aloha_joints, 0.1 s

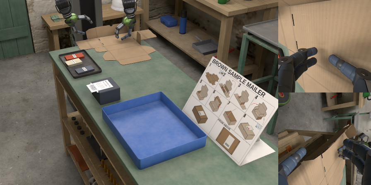R joints 16 -8 103 15 -96 -96, 417 -170 922, 12 81 -57, 8 57 82, 75, tips 0 -47 146, 12 45 147, -12 45 147. L joints -16 18 69 -6 -84 -76, 570 10 875, 4 -57 -82, 10 82 -57, 22, tips 0 17 143, 12 -23 147, -12 -23 147. Torso joints 753. Base. Camera 2642 -864 1878, -76 37 -54, 44 90 0
[-0.288, 0.321, 1.204, -0.109, -1.462, -1.328, 0.18, 0.000, 0.017, 0.143, 0.012, -0.023, 0.147, -0.012, -0.023, 0.147, 0.279, -0.141, 1.790, 0.261, -1.683, -1.681, 0.59, 0.000, -0.047, 0.146, 0.012, 0.045, 0.147, -0.012, 0.045, 0.147, 0.753, 0.000, 0.000, 0.000]

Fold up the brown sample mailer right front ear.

[-0.291, 0.322, 1.187, -0.107, -1.447, -1.323, 0.27, 0.000, 0.029, 0.147, 0.012, -0.024, 0.146, -0.012, -0.023, 0.146, 0.278, -0.138, 1.788, 0.260, -1.684, -1.680, 0.60, 0.000, -0.046, 0.146, 0.012, 0.046, 0.147, -0.012, 0.045, 0.147, 0.752, 0.000, 0.000, -0.001]
